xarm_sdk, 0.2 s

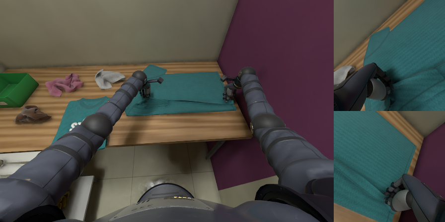R 628 -423 27, -39 3 -92, 92 -7 -39, 0, tips 16 40 124, 22 54 126, 3 55 125, -13 55 123, -29 55 110. L 694 69 28, -19 1 -98, -98 4 19, 0, tips 13 -41 123, 20 -53 126, 4 -54 124, -13 -54 123, -29 -56 110. Base. Head -5 54. Camera 123 -6 663, 58 -5 -81, -8 -100 0
right.set_servo_cartesian([628.2, -422.8, 26.8, -157.2, 0.2, 85.5])
right.set_gripper_position(0)
right.move_thumb(15.8, 39.6, 124.1)
right.move_index(22.3, 53.8, 125.9)
right.move_middle(3.1, 55.0, 124.8)
right.move_ring(-13.3, 54.8, 123.1)
right.move_little(-29.0, 55.0, 110.2)
left.set_servo_cartesian([694.3, 69.2, 28.4, 169.1, -0.1, -92.4])
left.set_gripper_position(0)
left.move_thumb(12.9, -41.4, 123.5)
left.move_index(19.8, -52.8, 125.5)
left.move_middle(3.5, -53.7, 124.3)
left.move_ring(-13.2, -54.0, 122.6)
left.move_little(-28.5, -55.8, 110.4)
base.move(0.0, 0.0, 0.0)
head.move(-4.5, 54.5)

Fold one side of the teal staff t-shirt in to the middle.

right.set_servo_cartesian([632.1, -423.0, 27.8, -159.7, -0.3, 85.5])
right.set_gripper_position(360)
right.move_thumb(14.8, 16.6, 124.1)
right.move_index(21.4, 75.8, 124.9)
right.move_middle(4.1, 76.0, 124.8)
right.move_ring(-13.3, 73.8, 122.1)
right.move_little(-28.1, 75.2, 109.6)
left.set_servo_cartesian([696.9, 68.9, 29.8, 170.5, -0.1, -92.4])
left.set_gripper_position(352)
left.move_thumb(14.9, -17.4, 124.4)
left.move_index(20.8, -75.8, 125.5)
left.move_middle(4.6, -75.7, 125.3)
left.move_ring(-13.6, -72.5, 122.1)
left.move_little(-27.5, -76.0, 109.6)
